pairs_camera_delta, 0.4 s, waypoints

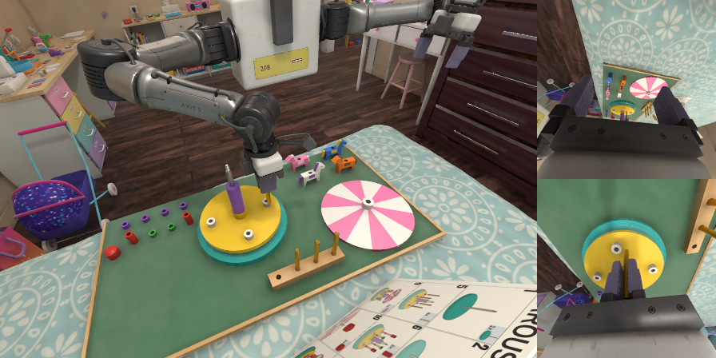R -4 12 559, 9 72 68, 36 61 -70, 9. L 462 -335 662, -13 78 61, 40 60 -69, 94. Base. Camera 542, -9 -73 -68

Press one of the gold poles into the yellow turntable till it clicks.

R: position x=-3 y=-5 z=+8 rotation rx=-0.1 ry=-0.2 rz=+0.2 grip=-9 | L: position x=+0 y=+0 z=+0
